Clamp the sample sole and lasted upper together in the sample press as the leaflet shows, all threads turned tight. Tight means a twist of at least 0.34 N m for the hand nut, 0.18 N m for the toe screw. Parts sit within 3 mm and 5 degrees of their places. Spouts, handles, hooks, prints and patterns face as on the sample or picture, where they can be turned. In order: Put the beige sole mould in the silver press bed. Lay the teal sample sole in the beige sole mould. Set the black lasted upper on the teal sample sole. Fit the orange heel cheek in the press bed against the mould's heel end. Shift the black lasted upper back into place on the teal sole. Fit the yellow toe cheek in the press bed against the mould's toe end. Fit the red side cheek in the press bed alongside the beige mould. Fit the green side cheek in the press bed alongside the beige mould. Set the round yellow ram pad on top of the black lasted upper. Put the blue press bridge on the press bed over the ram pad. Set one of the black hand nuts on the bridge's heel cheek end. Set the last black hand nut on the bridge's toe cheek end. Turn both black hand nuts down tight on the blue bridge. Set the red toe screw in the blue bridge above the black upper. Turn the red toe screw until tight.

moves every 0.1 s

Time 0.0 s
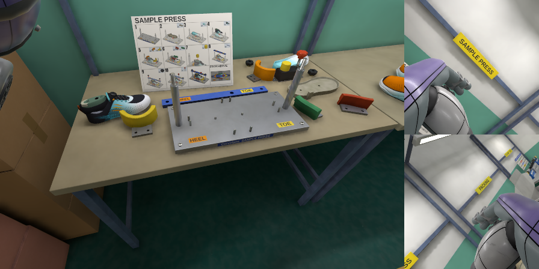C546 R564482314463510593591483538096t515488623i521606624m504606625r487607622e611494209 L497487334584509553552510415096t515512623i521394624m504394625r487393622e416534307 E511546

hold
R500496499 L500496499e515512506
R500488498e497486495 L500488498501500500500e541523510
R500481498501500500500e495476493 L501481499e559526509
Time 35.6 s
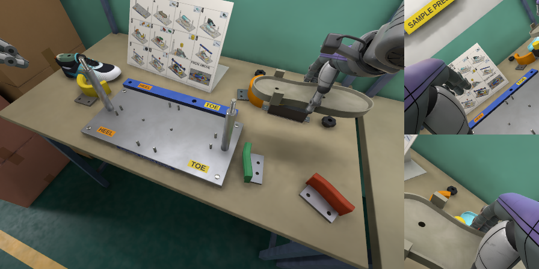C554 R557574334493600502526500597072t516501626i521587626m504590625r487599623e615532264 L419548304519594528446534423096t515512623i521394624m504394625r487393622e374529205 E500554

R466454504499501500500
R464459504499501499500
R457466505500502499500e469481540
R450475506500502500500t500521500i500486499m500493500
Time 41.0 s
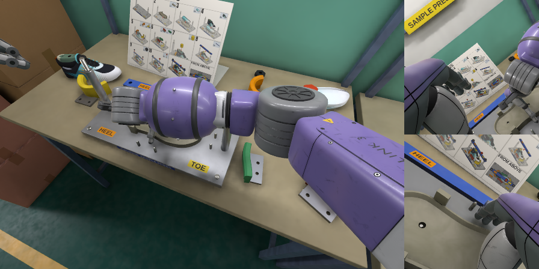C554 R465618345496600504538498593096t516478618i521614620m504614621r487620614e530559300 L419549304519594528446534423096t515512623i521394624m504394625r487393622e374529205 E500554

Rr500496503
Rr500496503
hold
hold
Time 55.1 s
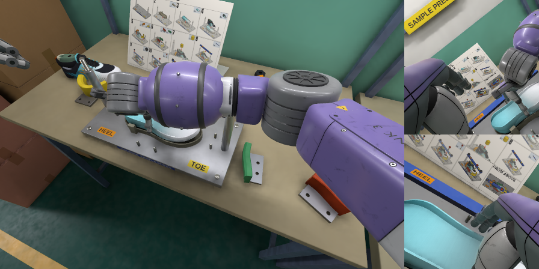C554 R463608345490599506537498593090t515495624i521599625m504599625r488600622e532554302 L419549304519594528446534423096t515512623i521394624m504394625r487393622e374529205 E500554

R500457500
R500450500e501471508
R500446500e502461508
R500445500e501452507
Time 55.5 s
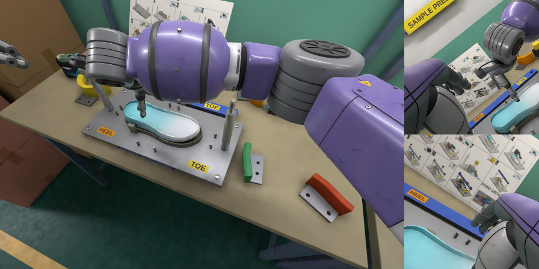C554 R463589345490599506537498593090t515494624i521599625m504599625r488600622e533543305 L419548304519594528446534423096t515512623i521394624m504394625r487393622e374529205 E500554

R500445500e500450504
R501448500e499452501
R500448500e498453498
R500452500e500455495
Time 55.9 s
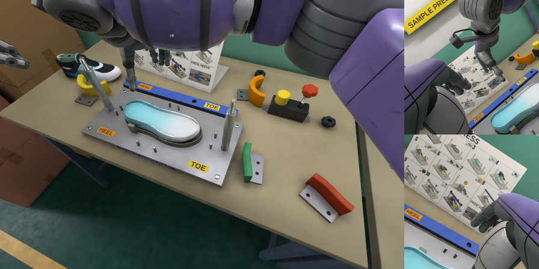C554 R463567345490599506537498593090t515494624i521599625m504599625r488600622e533523306 L419548304519594528446534423096t515512623i521394624m504394625r487393622e374529205 E500554

R500464500
R500477501
R500491501
hold
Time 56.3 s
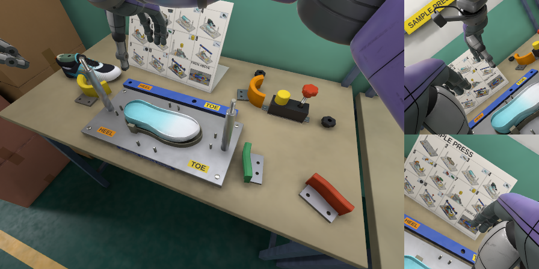C554 R463556345490599506537498593090t515494624i521599625m504599625r488600622e533514304 L419548304519594528446534423096t515512623i521394624m504394625r487393622e374529205 E500554

hold
hold
B502503500
B506508500
B510514500
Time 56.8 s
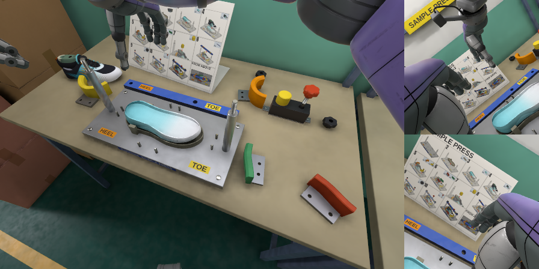C554 R463556345490599506537498593090t515494624i521599625m504599625r488600622e533514304 L419548304519594528446534423096t515512623i521394624m504394625r487393622e374529205 E500554

R498501501 B515520500
B519526500
B522530500
B525534500
